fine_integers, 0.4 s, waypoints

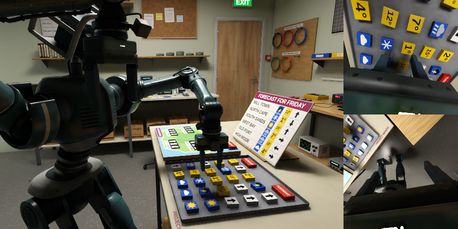R 358 -214 366, 0 0 -100, 0 -100 0, 110. L 475 147 72, 0 1 -100, 85 53 1, 50. Base. Camera 648 -583 433, -40 89 -22, 92 40 -2
35801,-21353,36562,31408,1,-6,11000,47528,14658,7165,15295,27430,127,4987,0,0,0

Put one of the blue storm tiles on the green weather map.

35797,-21344,36567,31417,1,-6,11000,47470,7403,5233,15393,27325,-54,4987,2,2,0
